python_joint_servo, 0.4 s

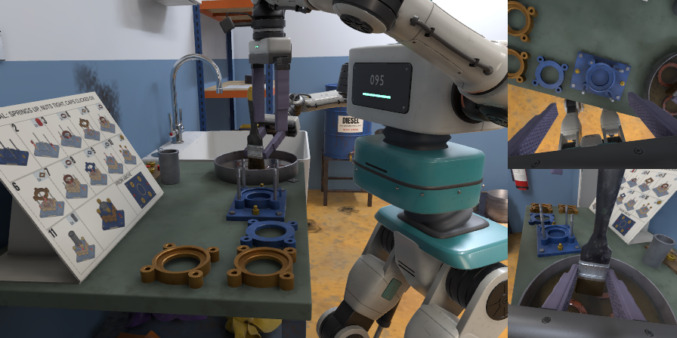R joints 102 138 -115 137 -51 43 -69, 314 -320 73, 69 59 -43, 66 -75 2, 50. L joints 117 2 -85 84 -63 98 -95, 367 -60 204, 0 0 -100, 0 -100 0, 128. Torso joints 303. Base. Camera 648 726 331, -28 -92 -27, -95 30 -2
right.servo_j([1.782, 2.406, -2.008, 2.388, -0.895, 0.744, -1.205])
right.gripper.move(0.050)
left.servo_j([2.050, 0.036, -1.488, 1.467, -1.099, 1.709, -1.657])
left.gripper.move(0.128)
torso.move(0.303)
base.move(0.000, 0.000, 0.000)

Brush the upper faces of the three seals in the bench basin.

right.servo_j([1.849, 2.263, -2.010, 2.205, -0.823, 0.811, -1.182])
right.gripper.move(0.040)
left.servo_j([2.050, 0.040, -1.488, 1.475, -1.100, 1.706, -1.653])
